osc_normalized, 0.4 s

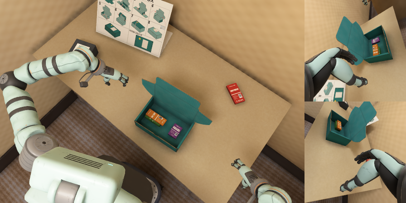R 358 -402 202, 0 0 -100, 71 71 0, 74, tips 13 -4 105, 17 83 105, 4 83 105. L 439 200 260, 0 0 -100, -49 87 0, 53, tips 12 -6 105, 18 -72 106, 3 -73 106. Base. Camera 143 -152 1144, 32 19 -93, 49 -87 -1

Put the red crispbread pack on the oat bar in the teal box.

[0.012, -0.003, -0.005, 0.000, 0.000, 0.000, -0.86, 0.000, 0.000, 0.000, 0.000, 0.000, 0.000, 0.000, 0.000, 0.000, 0.011, -0.004, -0.002, 0.000, 0.000, 0.000, -0.33, 0.000, 0.000, 0.000, 0.000, 0.000, 0.000, 0.000, 0.000, 0.000, 0.232, -0.047, 0.294]
